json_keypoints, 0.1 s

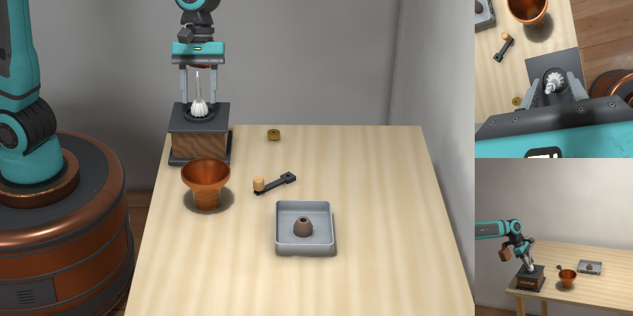R 700 0 137, 23 -34 -91, -83 -55 0, 50. Camera 1664 -1142 939, -51 67 -54, 81 59 -2
{"arm": {"points": [672.6, 41.0, 246.1, 729.0, 19.7, 136.7, 670.9, -18.9, 136.5]}}

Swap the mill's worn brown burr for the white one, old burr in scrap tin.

{"arm": {"points": [682.4, 34.2, 304.6, 752.1, 21.5, 193.2, 655.6, -30.9, 193.0]}}
